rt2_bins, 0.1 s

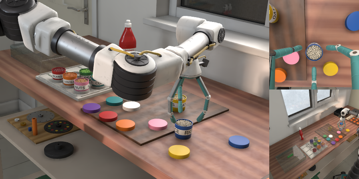R 166 -686 1005, 0 0 -100, -97 -26 0, 81, tips 0 -47 199, 41 24 200, -41 23 199. Base. Camera -1113 -612 1603, 93 7 -37, 8 -100 2

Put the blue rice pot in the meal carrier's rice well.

0 128 128 128 128 128 128 135 128 128 128 128 128 128 128 128 128 128 128 128
